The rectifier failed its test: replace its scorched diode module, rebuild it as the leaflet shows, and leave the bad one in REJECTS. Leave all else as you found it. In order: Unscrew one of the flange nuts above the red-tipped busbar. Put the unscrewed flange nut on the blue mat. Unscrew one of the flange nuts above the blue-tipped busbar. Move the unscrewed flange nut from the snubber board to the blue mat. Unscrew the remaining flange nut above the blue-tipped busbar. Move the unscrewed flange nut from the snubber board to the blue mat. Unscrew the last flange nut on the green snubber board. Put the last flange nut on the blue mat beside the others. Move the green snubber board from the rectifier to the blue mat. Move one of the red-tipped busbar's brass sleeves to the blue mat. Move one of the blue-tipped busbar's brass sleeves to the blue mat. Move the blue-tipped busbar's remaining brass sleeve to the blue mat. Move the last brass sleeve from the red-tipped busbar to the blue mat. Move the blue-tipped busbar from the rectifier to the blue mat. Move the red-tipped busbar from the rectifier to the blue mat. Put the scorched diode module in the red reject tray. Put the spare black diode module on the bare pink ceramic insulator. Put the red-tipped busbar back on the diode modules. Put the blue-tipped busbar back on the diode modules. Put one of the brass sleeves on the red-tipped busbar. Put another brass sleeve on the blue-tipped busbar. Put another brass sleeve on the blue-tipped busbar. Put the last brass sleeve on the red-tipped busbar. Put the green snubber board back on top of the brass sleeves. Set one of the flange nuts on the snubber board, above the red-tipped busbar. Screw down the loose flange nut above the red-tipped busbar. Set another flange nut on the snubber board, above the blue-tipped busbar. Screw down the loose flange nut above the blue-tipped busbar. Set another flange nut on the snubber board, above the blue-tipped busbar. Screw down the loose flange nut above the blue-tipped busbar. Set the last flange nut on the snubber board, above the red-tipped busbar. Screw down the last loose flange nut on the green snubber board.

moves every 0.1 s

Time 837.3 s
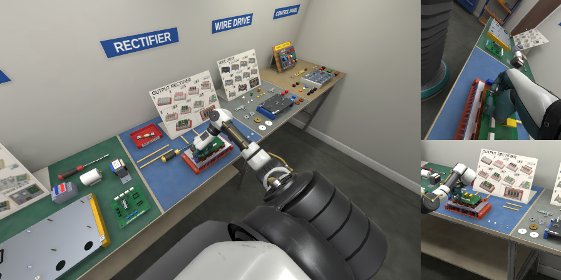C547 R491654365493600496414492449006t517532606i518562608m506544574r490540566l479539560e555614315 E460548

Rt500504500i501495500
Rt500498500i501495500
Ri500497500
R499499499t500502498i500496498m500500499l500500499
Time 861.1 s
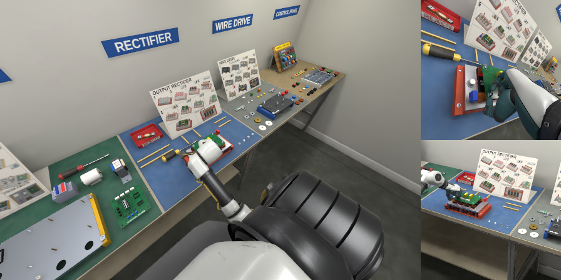C547 R494654366498600508475491597009t517529606i518561608m507545563r490543556l478541551e543633276 E460548

R499497500500453500500t500502501m500499506r500498504l501499503
R498498500500454500500t500502500i500501499r500497505l501497504
R497497499499454501500m500500506r500499506l500499505
R497498499499455501500i500499500m500500506
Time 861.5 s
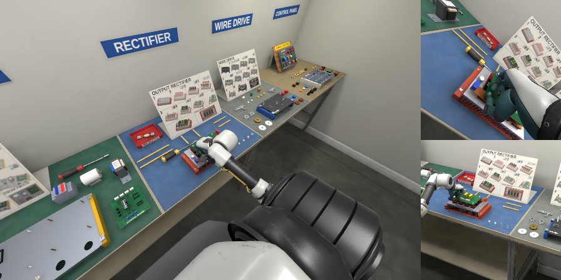C547 R492653366494600506421492561007t517531606i518563608m507544569r490540561l478539555e567623292 E460548

R497498500499454501500r500501503l500500502
R497498500499452501500r500500502l501500502
R497498500499451501500m499500501r500500502
R498499500499448501500l500500502
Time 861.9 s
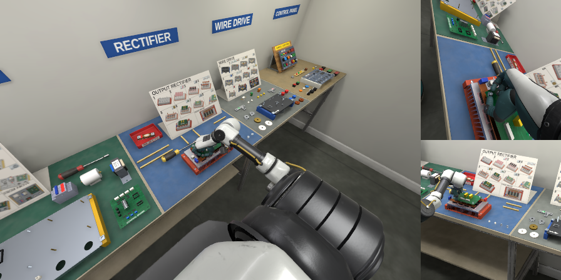C547 R492654366493600500400493498006t517532606i518562608m506543573r490541565l479539558e569613307 E460548

R497500499499448501500m500500501r500499501
R497499498499463501500r500499501l500500501
R498498498499483501500t500499501
hold
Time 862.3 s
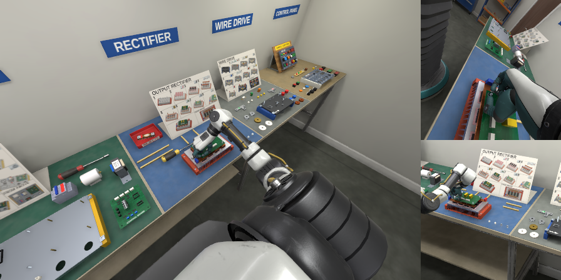C547 R491654365493600495414491449006t517532606i518562608m506543574r490540566l478539560e556614315 E460548

Rt500499501
R500499499t500503501i500496500
Rt500504501i501495500
Rt500504500i501494500
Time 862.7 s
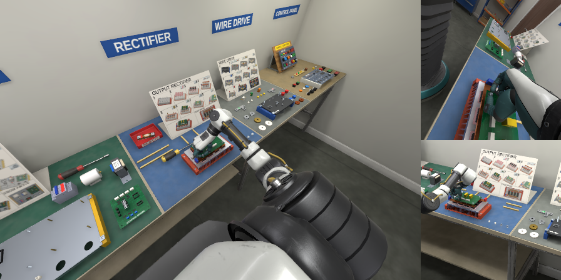C547 R491654365492600495414491449003t517534607i518559608m506543574r490540566l478539560e555614316 E460548

Rt500498500i501494500
Rt500499499i500499499
Rt500503498i500496497m500500499r500500499l500500499
R500500499500501500500i500498498m500500497r500500498l501500498
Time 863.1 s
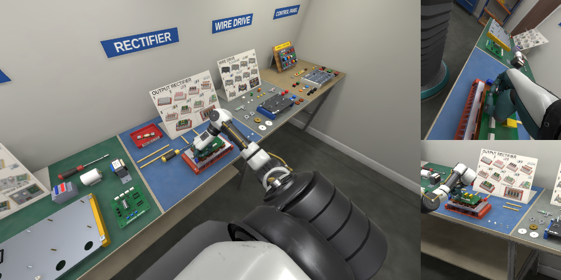C547 R491654365493600495414491449002t517533606i519556608m506543574r490540566l478539559e555614316 E460548

R500500500501518499500t501505498i501496498r500500497l501500497
R500500500501540499500t501505498m500500497r500500497
R501500499501551500500t501506498i501495498m500500497l500501498
R502500499501551501500i501494498m500500497r500501498l500501498
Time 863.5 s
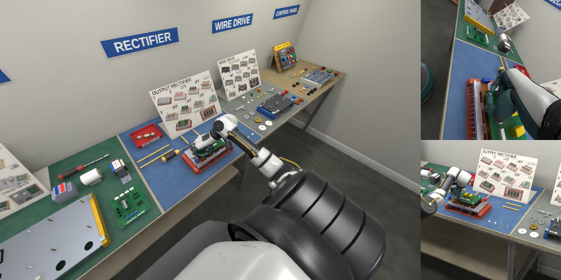C547 R492654366493600499401493492001t517534606i519557607m507544570r490540563l479539556e568613309 E460548

R501500499500550501500t501507497r500501498
R500500499500548501500i501492496m500500498r500501498l500500498
R500500499501546500500t501508496r500501498
R500500498501546500500
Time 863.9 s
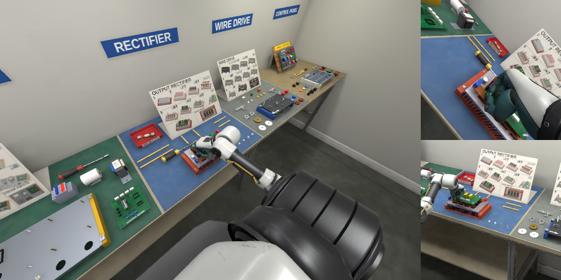C547 R492654366493600505418492557001t518534606i519557608m507544567r490541560l479540554e569621293 E460548

R500500498501546500500t501509495i502491495m500501498r499501498l500501499
R500500499500547500500
R500500499500549499500t501510494i502490494m500501498r500501498l500501499
R500500498500549499500
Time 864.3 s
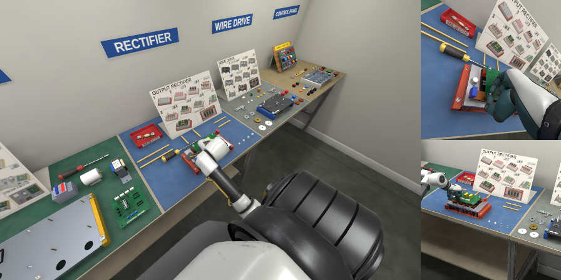C547 R493654366497600508471492595001t518534606i519556608m507545565r490542558l478541553e545633277 E460548

R499500498501535499500t501512494i502489494m500500499l500500499
R499499499501516499500
hold
R500500500500501500500t502512493i499488493m500500498r499500499l500501499
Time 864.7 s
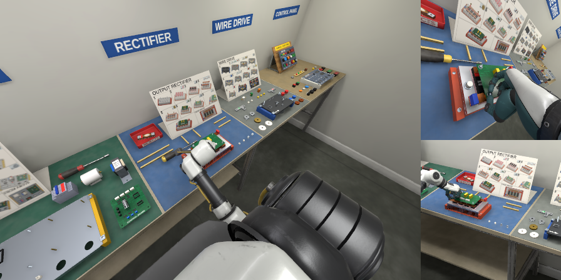C547 R493654366500600509502491600001t517534606i523556608m507545564r490543557l478541552e533634273 E460548

R499500499
Rt501511494i499489493
Rt500505498i502495498m500500501
Rt500499500i504500500r501500501l500499501
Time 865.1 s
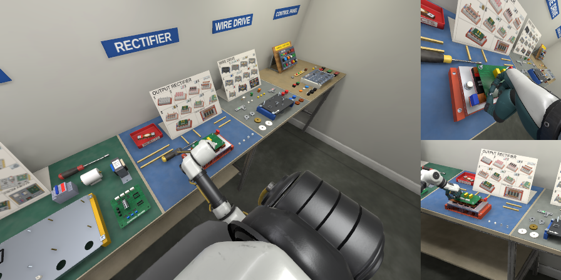C547 R493654366500600509502491600001t518534606i520556608m507545563r489543557l478542551e533634273 E460548

Rt500497501i503502500
Rt500495501i502504500
hold
Rt499496501i499504500m500500502r500500501l501500501
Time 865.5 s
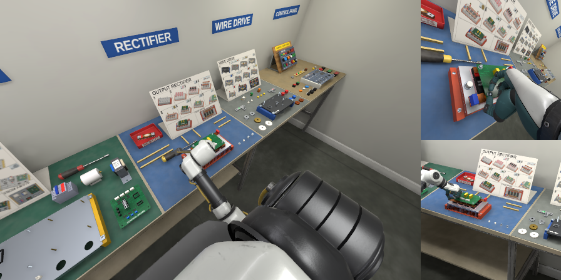C547 R493654366500600509502491600006t518532606i523560608m507545564r490543557l478541552e532634273 E460548

Rt499497500
R499499499500499500500
R499498500500484500500i500501500
R499497501500465500500t500498501
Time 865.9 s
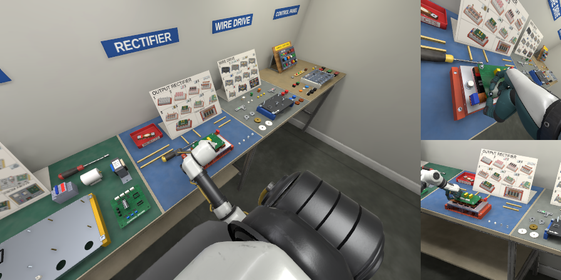C547 R493654366500600509494491599009t517529606i522562608m507545566r490543558l478541553e536634273 E460548

R500496501500454500500t501501501m500499501r500499501l500499501
R499496501500453500500t500502500i498500500m500499505r500498503l501498503
R498497500500454500500t500503500m500500506r500499504
R497498499500454501500i498500500m500500506r500499505l501499503
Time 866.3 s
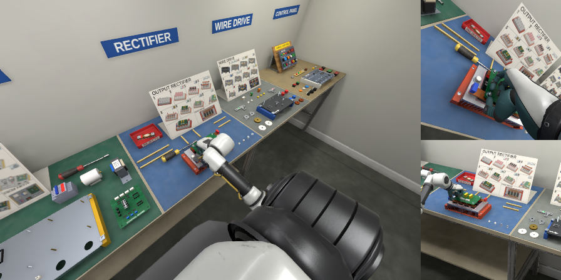C547 R492654366496600507435492575008t517531606i520563608m507544570r491541561l479539556e560627286 E460548

R497498499499454501500i498500500r500499504l500500502
R497498500499454501500r499500502l500500502
R497497500499452501500m500500501r499500502l500500502
R498498500499451501500
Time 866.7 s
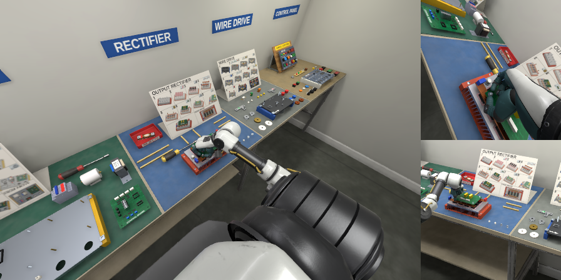C547 R492654366493600502402493519006t517532606i518563608m507544573r490540565l479539558e572614303 E460548

R498499500499449501500r500500501l500500501
R497500499499447501500
R496499498499459501500
R497499499499480501500
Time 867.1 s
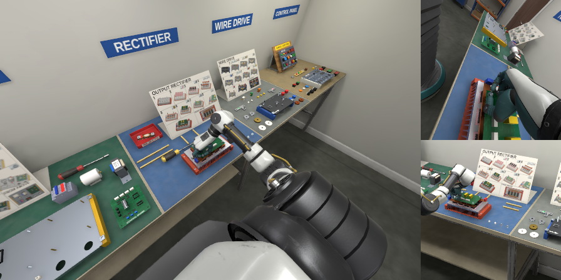C547 R491654365493600496412492453006t518532606i518563608m507544574r490540566l479539559e557614315 E460548

R499499499t500498501
R500499499500499500500
hold
Rt500499501i500498500
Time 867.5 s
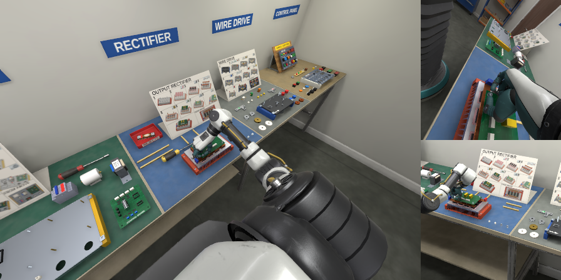C547 R491654365493600496415491449006t518532606i518563608m507544574r490540566l479539559e555614316 E460548

Rt500504501i500495500
Ri500495500
Rt500504500i500495499
Rt500498500i501495500
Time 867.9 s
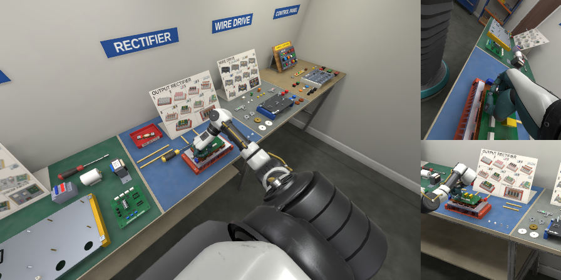C547 R491654365493600496415492449002t517534607i518558608m507544574r490540566l479539559e555614316 E460548

Rt500500499i500497499
Rt501505497i501494497m500500498r500500498l500500499
Rt501512494i502491494m500500497r500500497l501500497
Rt501512494i502490494m500500497r500500497
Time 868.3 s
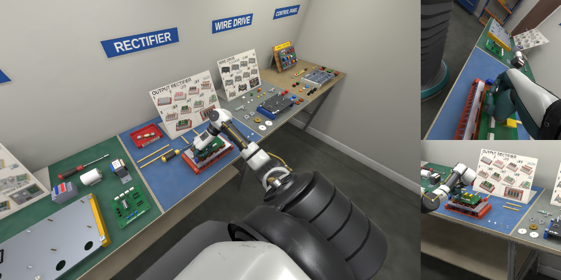C547 R491654365493600496415491449001t518534606i519556608m507544572r490540564l479539558e555614316 E460548

R500500499500514500500t501514493i502488493m500500497r500500497l501501497
R501500500500536499500m500500497r500500497
R502501499500550500500m500500497r500500497l500501498
R502501498501552500500t502513493m500500497r500500497l500500498
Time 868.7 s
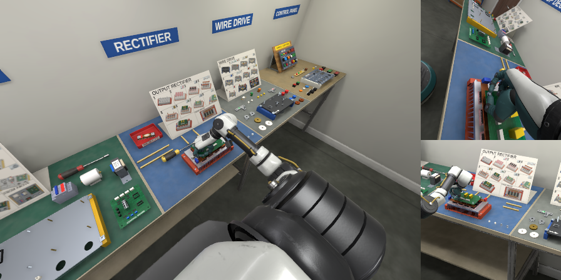C547 R492654366493600499401492488001t516534606i522556608m507544568r490540561l479540555e567613310 E460548

R501500498501551501500
R500500498501548501500m500500497r500501497l500501498
R500500498500546501500
R500500498500546500500
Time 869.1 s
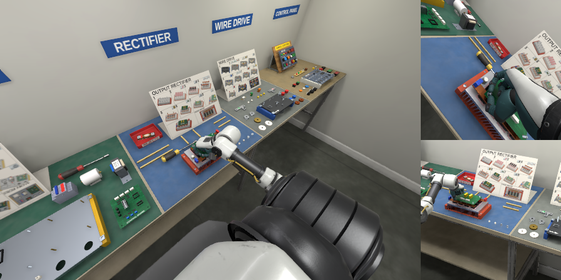C547 R492654366493600504416491554000t516535606i522556608m507544565r490541558l478541552e570620294 E460548

R500500498500546499500t505513493i499487492m500501498r500501499l500501499
R500500498501547499500
R500500499501548499500
R500501498500550500500i502488493r500501499
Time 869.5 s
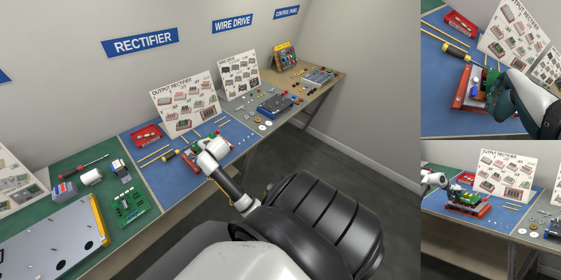C547 R493654366497600508467491594001t518534607i518556608m507545563r490542557l478542551e546633278 E460548

R500500498500539500500
R499500499501520499500
R498500499
Rt503513493i500487492
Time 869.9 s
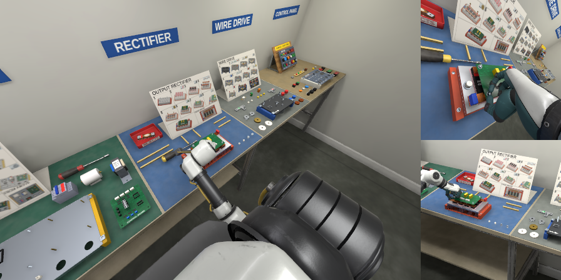C547 R494654366500600509502491600001t518534607i522556609m507545563r490543556l478542551e533634273 E460548

Ri499487492
Rt502506497i500494497
Rt500499500i503500500
Rt499497500i502502500
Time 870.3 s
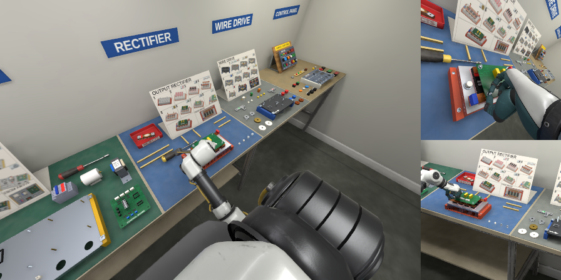C547 R493654366501600509502491600002t518534607i520556608m507545563r490543556l478542551e532634273 E460548

Rt500495501i502505500
Rt500495500
Ri501504500m500500501r500500501
Rt500497501
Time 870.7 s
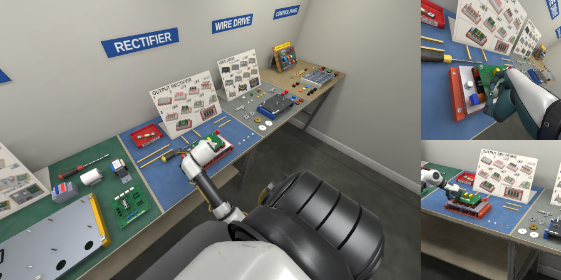C547 R493654366501600509502491600009t518530606i522562608m507545563r490543557l478542551e532634272 E460548

hold
R499498500500488500500
R499497501499469500500
R500497501500456500500
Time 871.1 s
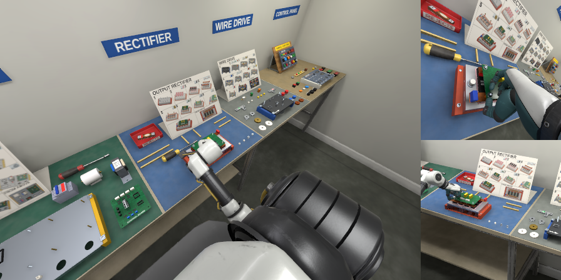C547 R493654366499600508474492596010t518529607i523562608m507545564r490543557l478542551e540634275 E460548

R500497501500452500500t500501500i499501500m500500501r500499501l500499501
R498497500500452501500t500503500i498500500m500499505r500500503l500500503
R497497500500454501500i498500500m500500506r500500504l500499504
R497499499499455501500i498500500m500500506r500499504
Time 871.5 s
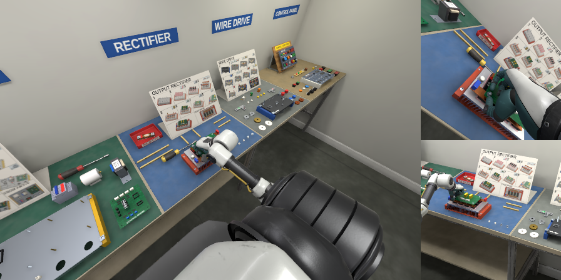C547 R492654366494600506420492559008t518531607i520563608m507544569r490542561l478541555e565624290 E460548

R497500500499455500500i498500500m499499505r499500503l501497504
R497500500499461501500r499500502l501498503
R498499500500478501500i499500499r500500502l501499503
Rm500500501
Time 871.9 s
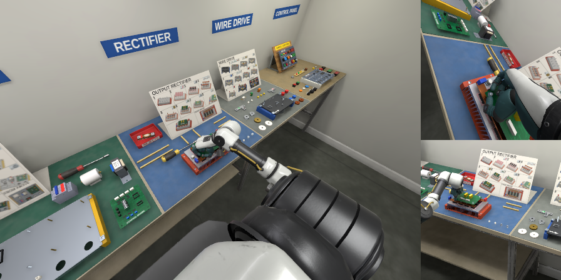C547 R492654366492600502402492520006t518532606i519563608m506543573r490542564l479539558e572615303 E460548

R499499500500499501500i499500500r500499501
Rt499499500r500499501
hold
Rt499504500i500495500m500500501r500499502l500500501
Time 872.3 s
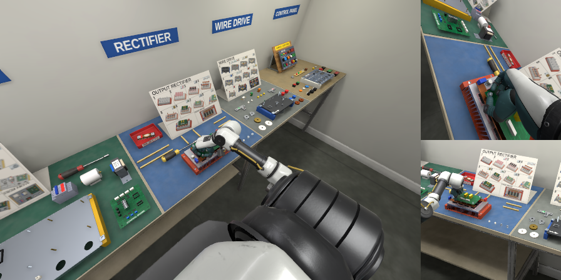C547 R492654366492600502402491520006t518532606i518563608m506543574r490541565l479539559e573614303 E460548

hold
Ri501495500r500500501
Rt501497501i501495500
Ri501495499
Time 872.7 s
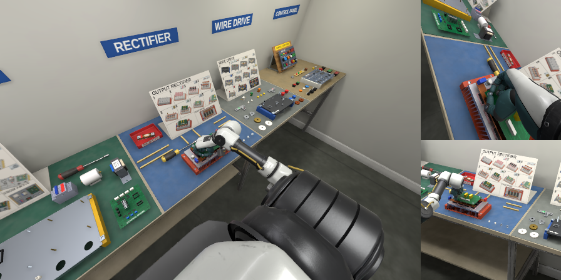C547 R492654366491600502402491520001t517534606i519557609m506543574r490540566l479539560e573614303 E460548

Rt500499499i500498498
Rt501505497i501495496m500500498r500500498l500501498
Rt501510495i502491494m500500497r500500497l501500497
R500499499500506500500t501511495i502490494m500500497r500500497l501500497
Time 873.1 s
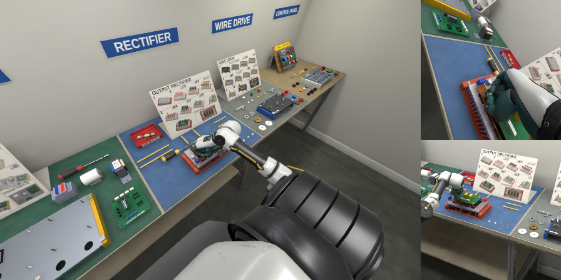C547 R492654366492600502402491520000t518535605i520556607m506543572r490540564l479539558e573614303 E460548

R500500499500523500500t501511495i502489494m500500497r500500497l501500497
R500500499500538500500i501488494m500500497r500500497
R500500499500545500500m500500497r500500497l500500498
R500500499500543500500i503488493m500500497r500500497l500500498
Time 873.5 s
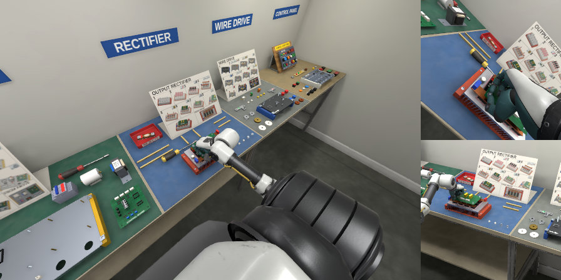C547 R492654366493600505425491566000t516535606i519556608m506543568r490540560l479539555e568622293 E460548

R500500499500530500500t503511494m500500497l500501498
R500500499500513499500m500500497r500501497l500501498
hold
Rm500501498l500501498
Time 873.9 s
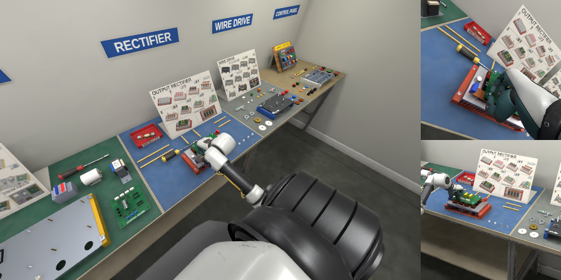C547 R493654366495600507439492579000t516535606i519556608m506543565r490541557l479540552e560628285 E460548

Rt503509495i502490494r500501499l500501499
Rt501504498i501496498m501500500r499500500
Rt500499500i500501500m500499501r500500501l500499501
Rt500496501i500503500l500499501
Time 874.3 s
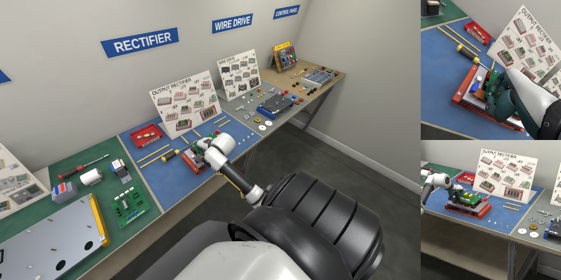C547 R493654366495600507439492579000t516535606i519557608m507543565r490541558l478541552e560628285 E460548

Rt499495501i499505500
Rt499496500
Rt500499500
R499499500
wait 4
R498499500
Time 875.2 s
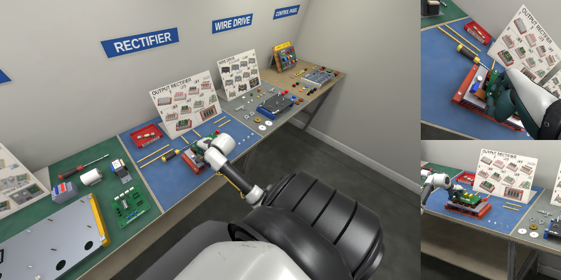C547 R493654366495600507439492579006t516531606i518561608m506543565r490541558l478540552e560628285 E460548

hold
R498500500
hold
hold
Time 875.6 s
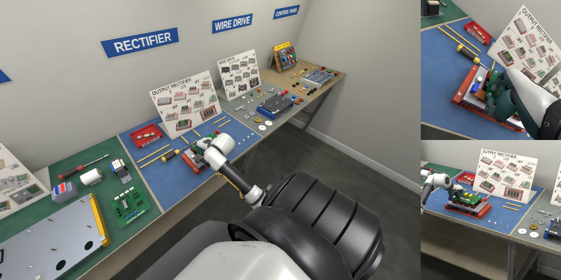C547 R492654366495600507439492579006t516531606i518561608m506543565r490541558l478540552e559628285 E460548

R499493500t500499500
R501486501500501500500
R510481508501503500500t501499500i500502500m500500503r500500502l501500502
R522482516500506500500t501500500m500500506r500498503l501499504
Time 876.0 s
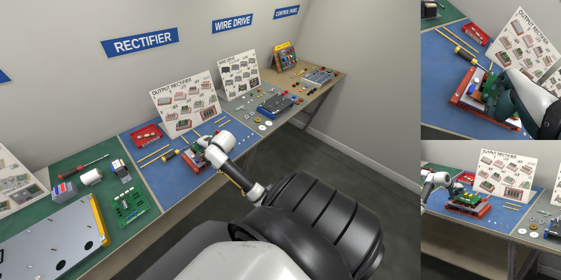C547 R494650368495600507440491580007t516530606i518562608m506543566r490541558l478540553e562626288 E460548

R536490526500510500500m500500506r500499506l500499503
R546499533500513500500m500501505
R550505535500514500500t501500501m500501503l500500502
R549505535500514500500m500500502r500500502
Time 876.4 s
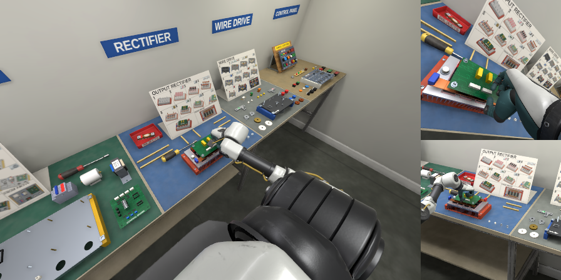C547 R512649381496600507455492589008t517530606i518563608m506544573r490540564l478539556e582609299 E460548

R549504535501513500500m500500502
R549504535501513500500l500500502
R550505535500514500500
R549505536500514499500
